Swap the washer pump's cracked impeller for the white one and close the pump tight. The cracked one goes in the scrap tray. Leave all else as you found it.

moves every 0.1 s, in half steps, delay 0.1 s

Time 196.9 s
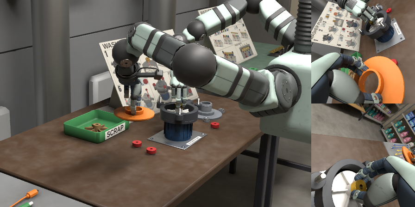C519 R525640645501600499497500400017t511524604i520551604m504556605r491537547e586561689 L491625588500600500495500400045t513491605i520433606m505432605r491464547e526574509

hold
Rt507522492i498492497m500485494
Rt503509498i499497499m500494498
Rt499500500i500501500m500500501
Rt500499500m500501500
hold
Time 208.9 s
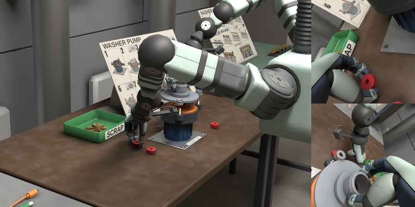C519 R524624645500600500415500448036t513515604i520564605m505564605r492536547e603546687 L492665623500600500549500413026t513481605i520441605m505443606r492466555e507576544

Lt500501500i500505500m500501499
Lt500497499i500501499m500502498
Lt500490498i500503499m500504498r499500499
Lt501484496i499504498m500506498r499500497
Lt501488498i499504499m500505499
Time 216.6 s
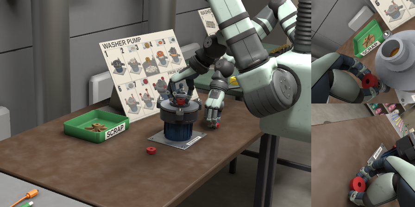C519 R557665672500600500457500410025t513521605i520558606m505558606r492534555e613568710 L524630628500600499598500481022t514479604i520444605m505445606r491463547e541539575

Rt500503499i500497499m500498499
Rt500509498i500496499m500496499r500500499
Rt501516496i499495498m500493498r500500497
Rt501512497i499496499m500495499
R501496496i499495499e503506505
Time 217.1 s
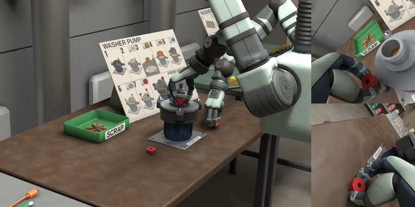C519 R557665672500600500457500410022t513522604i520556605m505557605r492534554e613568710 L524630628500600499598500481022t513479605i520444605m505445606r491463547e541539575

R501480496500498500500m500494498r500500498
R501460496500492500500r500500498
R495432493500478500500
R492412489500460500500r500500498
R486402486500440500500
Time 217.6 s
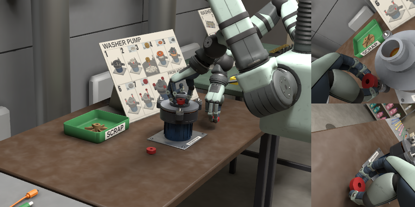C519 R556655671500600500467500406022t513522604i520556606m505557605r492534551e615561707 L524630628500600499598500481022t513479605i520444605m505445606r491463547e541539576

R484402483500426500500t501513497i499494498m500493497r500501498
R479402478500414498500t502514496i499493498m500492497r500501498
R474406472500406498500t502515496
R461422455500404498500r500501498
R449444441500408498500
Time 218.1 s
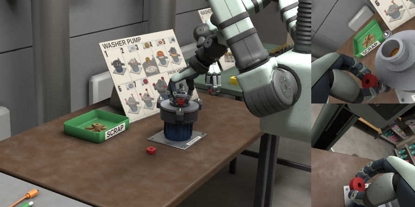C519 R550630665500600501540501408022t513522604i520556605m506557605r492535548e600548688 L524631628500600499598500481022t513479605i520444605m505445606r491463547e541539576

R447476441500416498500
R455502450498428500500
R476526472498446500500
R493536491500464500500
R504526501
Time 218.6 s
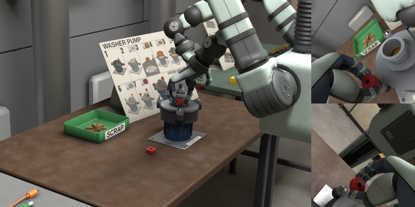C519 R540629653501600500587500451022t513522604i520556605m506557605r492536547e582549666 L524631627500600499598500481022t513479605i520444605m505445606r491463547e541539576

R504510501500496500500
hold
hold
Lt499490498i498506499m501504499
hold
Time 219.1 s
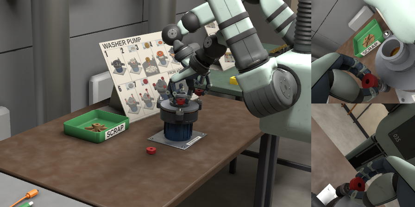C519 R540631653501600500589499455022t513522604i520556605m506557605r492536547e581550666 L524630628500600499598500481022t513479605i520444605m505445606r491463547e541539575

hold
hold
R504500501
hold
hold
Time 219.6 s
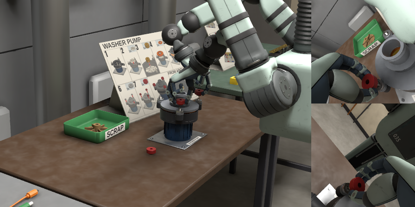C519 R540631654501600500589500455022t513522604i520556605m506557605r492536547e581550666 L524630628500600499598500481023t512480605i519444606m506445606r491463547e541539575

Lt502489497i500505498
R500502498 L502504500
R500510498500500502500 L500510500
R500514500 L500514498502500500500
R502512500 L502514498
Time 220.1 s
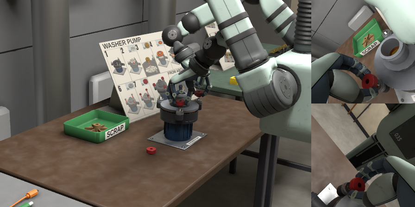C519 R540633654500600500589500455022t513522604i520556605m506557605r492536547e581550666 L524632628500600500598500481022t513479604i520444605m506445606r491463547e541540577

R502508498500524500500 L502508498500526500500
R504504499500570502500 L502502500500570500500
R504500501500600502500 L504500501502602498500t501489498i499507499m499506498e415536383
R504498501500604500500e565522614 L504498501502604498500
R504498501500600500500 L504498499502602500500t502488497i499507498
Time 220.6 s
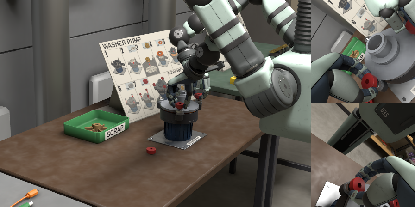C519 R540634654499600500547500412022t513522604i520556605m506557605r492536547e590553686 L524634628501600500570500428022t513479604i520444606m505445606r491463547e526546557

R504498501500598500500 L504498499502600500500t502487497m500506498
R504498501500600500500 L504498499500602500500
R504498499500606500500 L504498499500608500500t502486496i499508497m500507497
R504498499500614502500e573508540 L506498499502616500500e471552481
R504498499500620502500 L506498499502620500500t501487496
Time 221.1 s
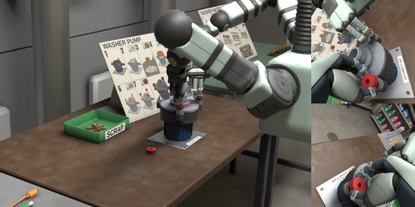C519 R540634654500600500455500411022t513522604i520556605m506557605r492536547e610556702 L524634628500600500482500402022t513479604i520444605m505445606r491463547e515563538

R504498499500622500500 L504498499502624500500i499508498
R504498499502618500500 L504498499500620500500
R504500499502610500500m499491496 L505498497500610500500
R504500499502606502500e459438412 L505498497500606500500
R502500500502602502500e441446399 L505498497502602500500
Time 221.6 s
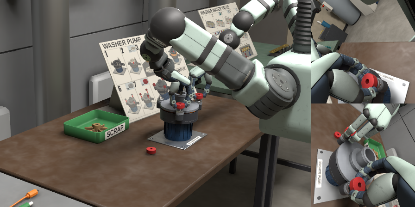C519 R540634654500600499400500493022t513523604i520557605m505557605r492536547e611545690 L524634628500600500406500467022t513479604i520444605m505445606r491463547e514560558

R502500500502598500500e427466399 L503498496500598500500
R502500498502602500500e420478390 L502498498500602500500
R500500498502612500500 L502498498500610500500
R500498498502590502500t500507498i500496499m500496498 L502498498500588500500t501493499i499504499m500503499
R502498498502546502500t500501500i500501500m500500501 L500498498500544502500t499500500i500501500m500500501
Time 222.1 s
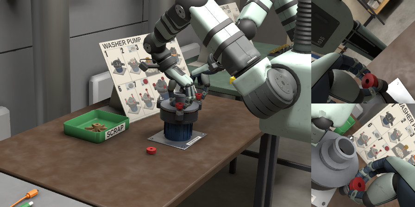C519 R540634653500600500432500574022t514522604i520556605m505557605r492536547e594539662 L524634628500600500415500553022t513479604i520444605m505445606r491463547e532551588

R502500500500488500500t500499500m500501500e503504519 L500498498500486502500t499501500i500499500m500499500e495500491
R502500500500432498500i500501500 L500498498500432500500
R502500500500400498500t500499500i500501500m500501500 L501498496500400500500t500501500i500499500m500499499
R504498501500396500500i500501500 L501500496500394500500i500498500
R504498499498400500500t499495500i500505500m500506500e562560644 L502498498500398500500t501504500i500495500m500495499
